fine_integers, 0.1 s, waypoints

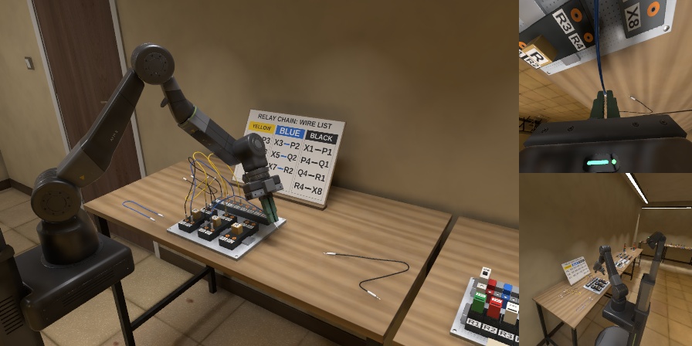R 464 -419 86, -20 -48 -86, 95 -31 -5, 4. Base. Camera -372 -1022 677, 73 56 -39, 59 -80 -5
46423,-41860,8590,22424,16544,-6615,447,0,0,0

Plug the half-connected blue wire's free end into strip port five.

48061,-38839,11967,23425,18735,-3172,0,-2,-19,0
